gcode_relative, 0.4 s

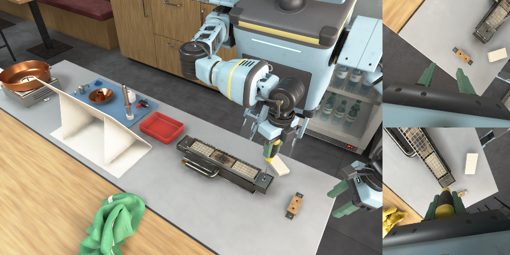R 416 135 197, -1 0 -100, -93 36 1, 29. L 458 344 153, 16 -34 -93, -90 -44 1, 51. Base. Camera 1013 268 802, -60 -44 -67, -58 82 -1

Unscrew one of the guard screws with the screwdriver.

T1 G91 G1 X-0.9 Y1.7 Z0.2 A0.3 B-0.2 C51.1 S0.3
